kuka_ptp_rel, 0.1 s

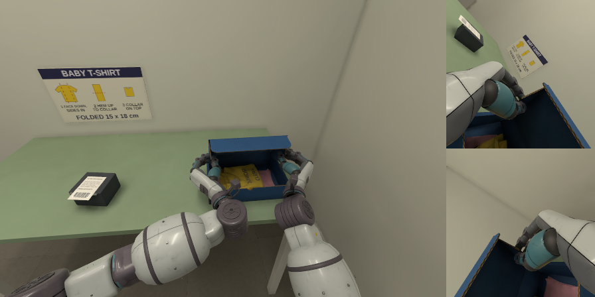R joints 34 12 -5 115 -41 -41 137, 797 -288 945, 96 27 1, 27 -96 0, 1, tips 21 46 152, 30 68 155, 5 67 154. L joints 72 21 -72 104 137 94 -7, 797 -14 940, 96 -28 0, -28 -96 0, 1, tips 21 -52 152, 30 -73 154, 6 -73 154. Torso joints 412. Base. Head -5 35. Camera 232 -8 1381, 82 -7 -57, -9 -100 0

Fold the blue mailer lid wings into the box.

R: PTP_REL {A1 -0.27, A2 -0.13, A3 0.08, A4 0.00, A5 -0.25, A6 0.25, A7 0.15}
R: GRIP(0.0)
L: PTP_REL {A1 -0.16, A2 0.01, A3 -0.05, A4 -0.05, A5 -0.16, A6 -0.03, A7 0.12}
L: GRIP(0.0)
